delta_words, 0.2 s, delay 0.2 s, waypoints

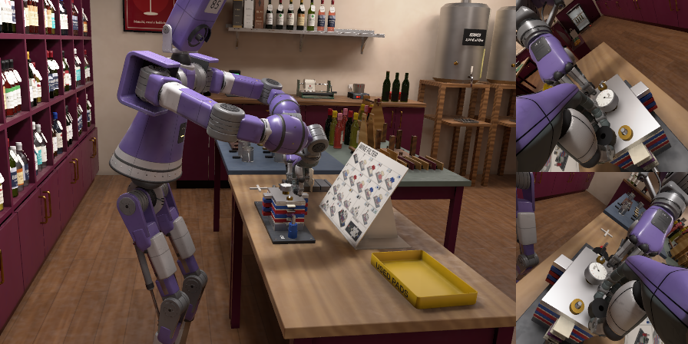R 154 469 1593, 0 100 0, -16 0 99, 24, tips 16 26 124, 24 65 125, 6 64 125, -10 43 56. L 133 470 1719, 0 100 0, -15 0 99, 23, tips 15 -27 124, 24 -66 125, 6 -65 125, -10 -43 56. Base. Camera 618, 1 25 97, 100 -4 0

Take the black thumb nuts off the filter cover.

R right 3 down 13 away 1 tipaway 0 close 15t501509498i499496499m500498499r500500500 L right 3 down 14 near 1 tipaway 0 close 15t500494499i499503499m500504499r500501500 B499500500
